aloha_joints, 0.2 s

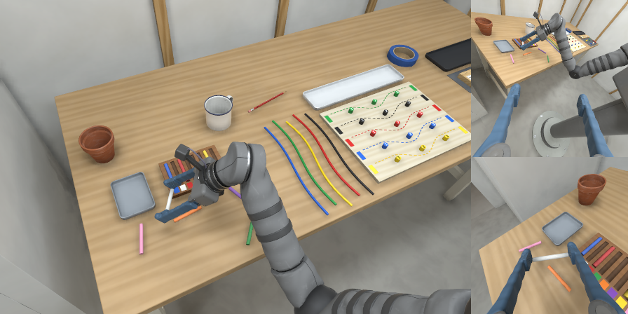R joints 25 -1 21 106 164 117 -78, 636 -283 89, 64 33 -69, 45 -89 -1, 79. L joints 35 46 -18 122 -104 100 -51, 419 120 258, -2 -84 -54, -97 -12 22, 124. Camera 301 -14 795, 30 -53 -80, -85 -52 3
[0.608, 0.809, -0.308, 2.128, -1.813, 1.738, -0.889, 1.00, 0.442, -0.012, 0.363, 1.843, 2.867, 2.048, -1.354, 0.64]

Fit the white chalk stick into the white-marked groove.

[0.609, 0.809, -0.309, 2.127, -1.812, 1.738, -0.890, 1.00, 0.600, 0.059, 0.501, 1.576, 2.900, 2.158, -1.720, 0.61]
